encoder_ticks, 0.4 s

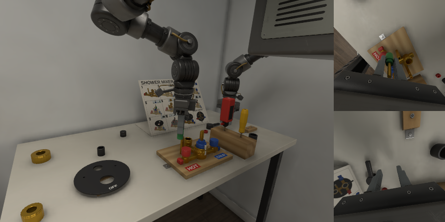R joints 79 17 -126 67 -50 4 41, 567 -227 57, 0 0 -100, -97 -26 0, 40. L joints 79 24 -113 119 -70 -21 57, 381 170 139, 0 0 -100, 81 -59 0, 22. Torso joints 916. Base. Camera -144 478 386, 87 -41 -29, -42 -91 4
2943,2239,613,2813,1485,2093,2509,40,2950,2318,765,3397,1246,1806,2698,22,916,0,0,2048

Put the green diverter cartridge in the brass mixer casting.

2944,2239,613,2813,1484,2093,2510,40,2975,2201,770,3233,1272,1890,2659,20,916,0,0,2048
